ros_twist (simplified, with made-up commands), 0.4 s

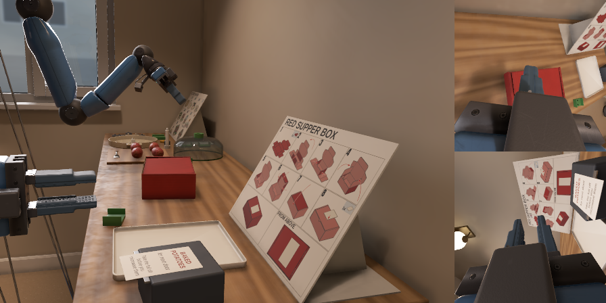R 414 -671 200, 97 24 -1, 0 0 -100, 25. L 564 151 276, 60 -44 -66, -28 -90 34, 0. Base. Camera 527 -1199 359, 15 97 -19, 99 -14 4

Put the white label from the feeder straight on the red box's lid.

right_twist: {linear: {x: -0.002, y: -0.001, z: -0.092}, angular: {x: 0.00, y: 0.00, z: 0.00}}
right_gripper: {position: 0.025}
left_twist: {linear: {x: -0.001, y: 0.001, z: -0.091}, angular: {x: 0.00, y: 0.00, z: 0.00}}
left_gripper: {position: 0.000}
cmd_vel: {linear: {x: 0.000, y: 0.000}, angular: {z: 0.000}}
